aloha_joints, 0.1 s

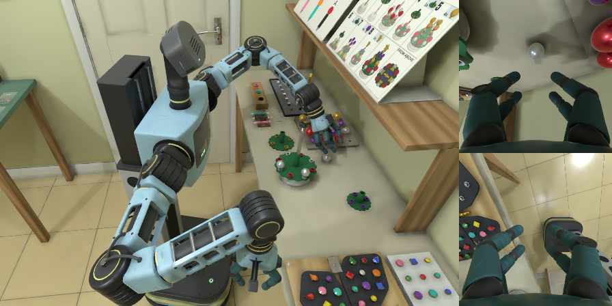R joints 135 96 -108 118 -81 116 24, 335 -422 939, 0 0 -100, -100 -1 0, 36, tips 19 -26 131, 19 26 131, -19 26 131, -19 -26 131. L joints 119 55 -123 110 -99 43 123, 571 182 865, 55 -27 -79, 45 89 1, 46, tips 19 31 131, 19 -31 131, -19 -31 131, -19 31 131. Torso joints 545. Base. Camera 340 -765 1601, -13 74 -65, 98 17 0
[2.068, 0.964, -2.140, 1.926, -1.722, 0.752, 2.153, 0.41, 0.019, 0.031, 0.131, 0.019, -0.031, 0.131, -0.019, -0.031, 0.131, -0.019, 0.031, 0.131, 2.358, 1.672, -1.890, 2.063, -1.409, 2.018, 0.426, 0.32, 0.019, -0.026, 0.131, 0.019, 0.026, 0.131, -0.019, 0.026, 0.131, -0.019, -0.026, 0.131, 0.545, 0.000, 0.000, 0.000]

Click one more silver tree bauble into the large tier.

[2.035, 0.962, -2.114, 2.038, -2.087, 0.855, 2.682, 0.41, 0.019, 0.031, 0.131, 0.019, -0.032, 0.131, -0.019, -0.031, 0.131, -0.019, 0.031, 0.131, 2.358, 1.672, -1.891, 2.063, -1.409, 2.017, 0.426, 0.32, 0.019, -0.026, 0.131, 0.019, 0.026, 0.131, -0.019, 0.026, 0.131, -0.019, -0.026, 0.131, 0.545, 0.000, 0.000, 0.000]
